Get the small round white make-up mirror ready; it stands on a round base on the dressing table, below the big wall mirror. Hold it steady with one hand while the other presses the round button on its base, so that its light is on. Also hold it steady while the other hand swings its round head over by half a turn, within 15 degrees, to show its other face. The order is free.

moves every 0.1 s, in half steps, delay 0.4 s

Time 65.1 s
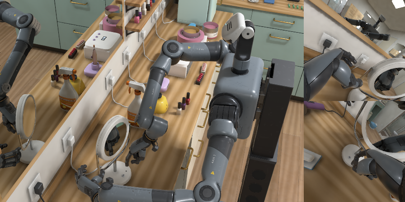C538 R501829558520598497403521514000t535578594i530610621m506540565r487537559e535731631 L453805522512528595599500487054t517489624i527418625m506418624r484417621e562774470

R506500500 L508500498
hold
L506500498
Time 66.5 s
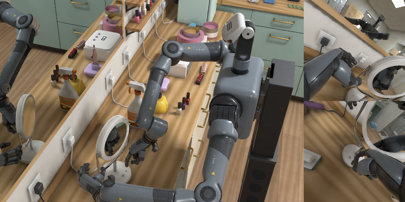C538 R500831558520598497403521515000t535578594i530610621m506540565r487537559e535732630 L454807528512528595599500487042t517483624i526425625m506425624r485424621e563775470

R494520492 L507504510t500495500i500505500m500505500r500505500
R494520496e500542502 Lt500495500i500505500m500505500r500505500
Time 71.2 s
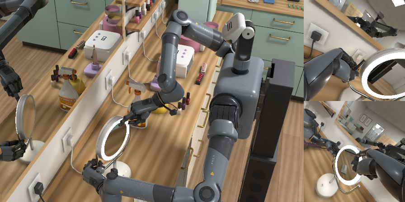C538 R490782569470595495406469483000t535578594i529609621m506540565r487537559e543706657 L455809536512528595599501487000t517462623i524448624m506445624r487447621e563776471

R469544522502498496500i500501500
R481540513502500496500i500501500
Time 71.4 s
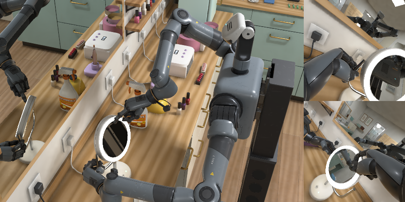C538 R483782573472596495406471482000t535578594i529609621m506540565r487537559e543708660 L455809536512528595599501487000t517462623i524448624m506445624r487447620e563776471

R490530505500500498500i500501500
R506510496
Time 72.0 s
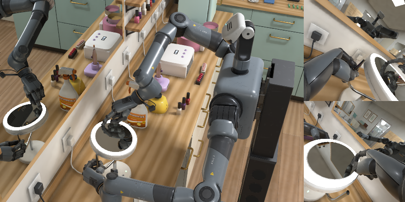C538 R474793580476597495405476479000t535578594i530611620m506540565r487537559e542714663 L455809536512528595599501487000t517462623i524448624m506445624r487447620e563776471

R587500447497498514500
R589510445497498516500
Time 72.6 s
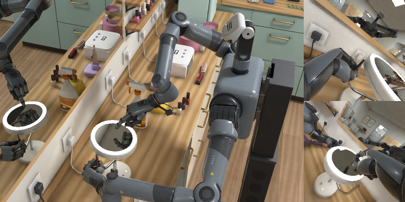C538 R493788568468594492408467478000t535578594i530610621m506540565r487537559e540710655 L455809536512528595599501487000t517462623i524448624m506445624r487447620e563776471

R535592484497500518500
R508596498497500514500
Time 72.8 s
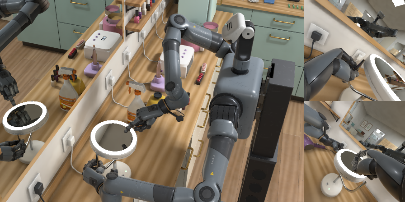C538 R503790562461592491411460478000t535578594i530610621m506540565r487538559e538713647 L455809536512528595599501487000t517462623i524448624m506445624r487447620e563776471

R484586505497500510500e500524460
R463556514498500506500e505486472
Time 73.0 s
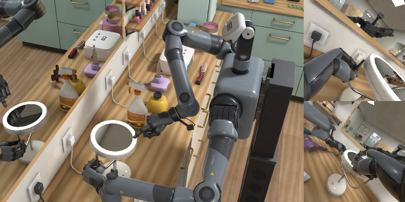C538 R510797558454588489414453479000t535578594i530610620m506540565r487537559e536719638 L455809536512528595599501487000t517462623i524448624m506445624r487447620e563776471

R451520517e504474498
R461484514
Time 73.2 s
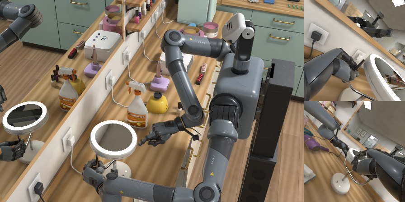C538 R513807557449585488417447480000t535578594i530610621m506540565r487537559e535727633 L455809536512528595599501487000t517462623i524448624m506445624r487447620e563776471

R476452507
R490436501
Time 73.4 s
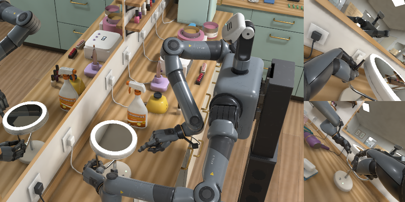C538 R508816559446583486420444480000t535578594i530610621m506540565r487537559e536726627 L455809536512528595599501487000t517462623i524448624m506445624r487447620e563776471

R500430498
R498430500500502500500i500503499
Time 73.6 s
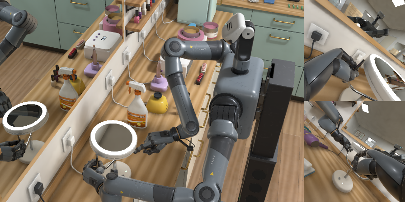C538 R504816560446583487419444480000t535578594i529609621m506540565r487537559e536723628 L455809536512528595599501487000t517462623i524448624m506445624r487447620e563776471

R490434505500506500500
R480440509500506500500
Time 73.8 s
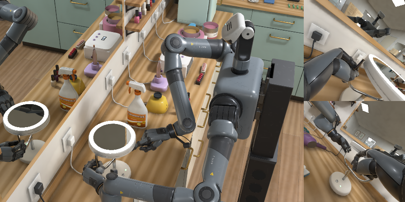C538 R502810561446583487419444480000t535578594i529608621m506540565r487537559e537717630 L455809536512528595599500487000t517462623i524448624m506445624r487448620e563776471

R473450513500506500500
R471462516500506500500
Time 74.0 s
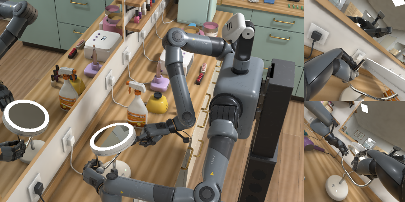C538 R501800561445583487420444481000t535578594i529609621m506540565r487537559e538711632 L456809536512528595599501487000t517462623i524448624m506445624r487447620e563776471

R473472515500506500500
R477482513
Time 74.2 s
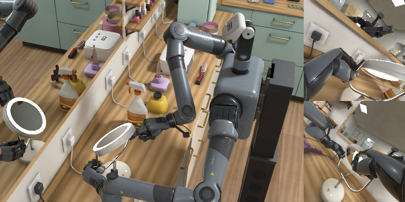C538 R500795562445583488419444482000t535578594i530610621m506540565r487537559e540706635 L455809536512528595599501487000t517462623i524448624m506445624r487447620e563776471

R484492509
R492498504
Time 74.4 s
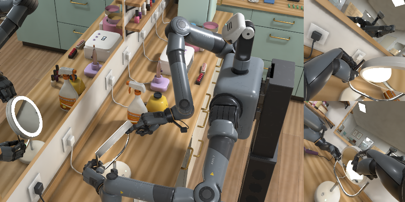C538 R496790564445583489419444484000t535578594i530610621m506540565r487537559e541703638 L455809536512528595599501487000t517462623i524448624m506445624r487447620e563776471

Lt507462479m500514492r501507496
hold
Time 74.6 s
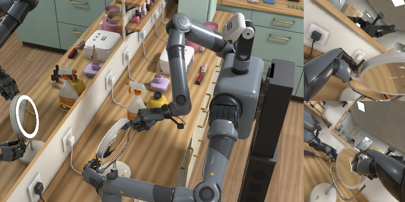C538 R493787566445583490418444485000t535578594i530610621m506540565r487537559e542702640 L455809536512528595599501487000t517462623i524448624m506445624r487447620e563776471

hold
hold
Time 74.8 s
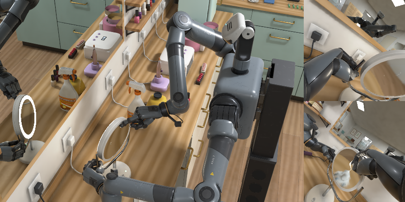C538 R492786567445583490418444485000t535578594i530610621m506540565r487537559e542701641 L455809536512528595599501487000t517462623i524448624m506445624r487447620e563776471

hold
R502504496
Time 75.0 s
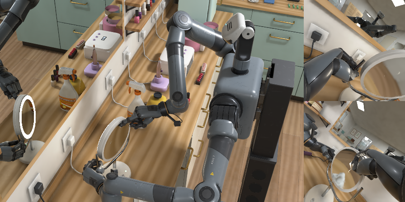C538 R491786567445583490418444485000t535578594i530610621m506540565r487537559e542701641 L455809536512528595599501487000t517462623i524448624m506445624r487447620e563776471

hold
Ri500499500
Ri500499500 Li499517492r500506497
hold
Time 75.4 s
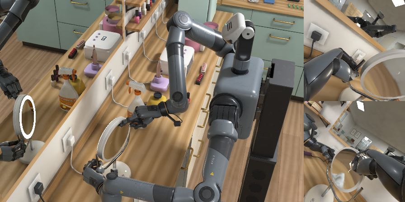C538 R491787567445583490418444485000t535578594i530611620m506540565r487537559e542701641 L455809536512528595599501487000t517462623i524448623m506445624r487447620e563776471

Lt505470486i499513494m500511494r500505498
R506500496 Lt502489496i500505498m500504498r500502499
R512500491 Lt500501500i500499500m500499500r500499500
R519498489 Lt500501500i500499500m500499500
R529494484 L504502496t500501500i500498500m500498500r500498500
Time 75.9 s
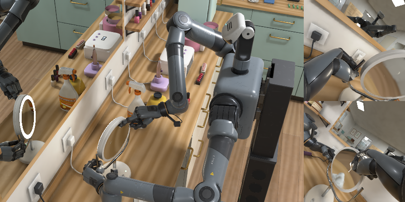C538 R491787566445583490418444486000t535578594i530610620m506540565r487537559e542702641 L455809536512528595599501487000t517462623i524448624m506445624r487447620e563776471

R537490482 L503498488t500501500i500498500m500498500r500497500
R545486480 L501490474t500504500i501494500m500495500r499494500
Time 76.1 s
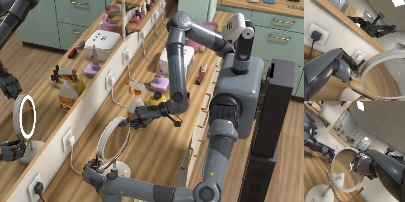C538 R493786566445583490418444485000t535578594i530610620m506540565r487537559e542701640 L455809536512528595599500487003t517464623i524447624m506444624r487446620e563776471

R549480481 L499478452t500510500i501487500m500488500r499489501
R549474481 L499466436t500516499i502480499m500484500r499486501
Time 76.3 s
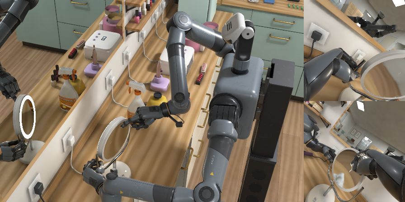C538 R496785564445583490418444485000t535578594i530610620m506540565r487537559e542701639 L455809536512528595599500487005t517465624i524445624m506442624r487445620e563776471

R547472483 L496454432t500518500i502480500m500483500r499483501
R543472486 L496442434t500517500i502482500m500483500r498482501e468474496
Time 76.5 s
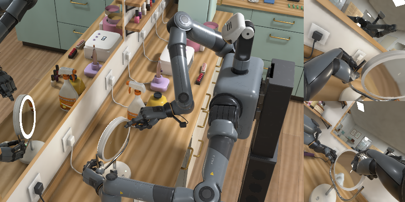C538 R499784563445583490418444486000t535578594i530610620m506540565r487537559e543700637 L455808534512528595599500487009t517467624i524442625m506441624r486443620e563776470

R536476490 L499438444t500517500i501484501m500482500r498480500e470472496
R528482493 L500440454t500517500i502484500m500482500r498480500e470474498
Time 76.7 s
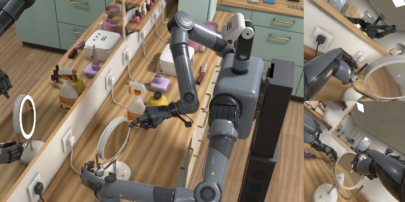C538 R506780560445583490418444486000t535578594i530610620m506540565r487537559e544698636 L454803525512528595599500488032t517477623i526429624m506429624r486432621e563774469

R520486495 L502452470t500517500i502483500m500482500r498481500e470488504
R512494497 L503470482t500517498i501485499m500483500r499485500e470502510
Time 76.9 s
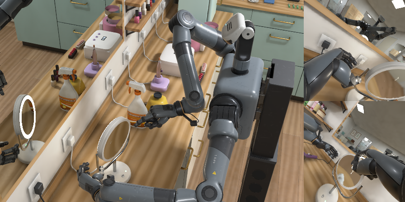C538 R509778559445583490418444486000t535578594i530610620m506540565r487537559e545696634 L453798519512528595599500488048t517485624i527420624m506421624r485424621e563771468

R506498498 L504488494i501490499
Li500495499r499493499
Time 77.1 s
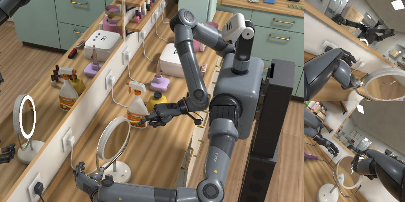C538 R512775559445583490418444486000t535578594i530610620m506540565r487537559e546695634 L452790513512528595599500488075t517498624i528408625m506407625r483408621e563767466

L506500500
L506500500r500497500
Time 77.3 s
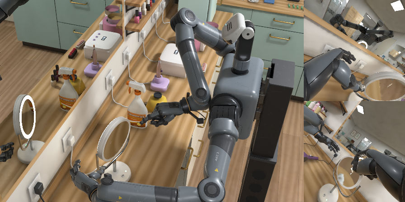C538 R513774559445583490418444486000t535578594i530610620m506540565r487537559e546694634 L452787512512528595599500488096t517509623i529397624m506396625r482398622e563766466

hold
hold
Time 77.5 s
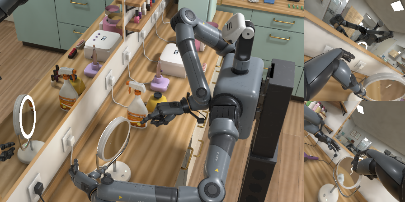C538 R513774559445583490418444486000t535578594i530610620m506540565r487537559e546694634 L452787512512528595599500487096t517512622i529394624m506393625r482395621e563766466

R504502500
hold
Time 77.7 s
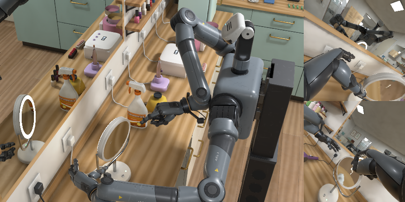C538 R513774558445583490418444486000t535578594i530610620m506540565r487537559e546694634 L452787512512527595599500487096t517512622i529394623m506393625r482393621e563766466

hold
hold
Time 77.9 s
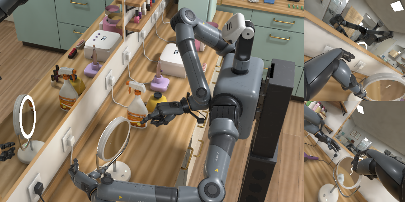C538 R513774558445583490418444486000t535578594i530610620m506540565r487537559e546694634 L452787512512527595599500487096t517512622i529394623m506393625r482393621e563766466

hold
hold
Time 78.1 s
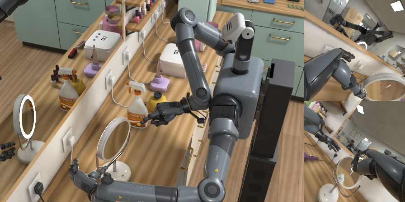C538 R513774559445583490418444486000t535578594i530610620m506540565r487537559e546694634 L452787512512527595599500487096t517513622i529394623m506393625r482393621e563766466

hold
hold
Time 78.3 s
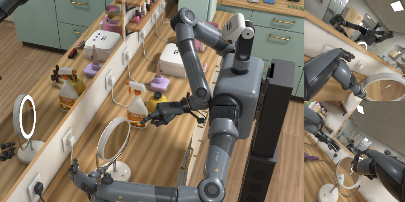C538 R513774559445583490418444486000t535578594i530610620m506540565r487537559e546694634 L452787512512527595599500487096t517513622i529394623m506393625r482393621e563766466

hold
hold
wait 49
done
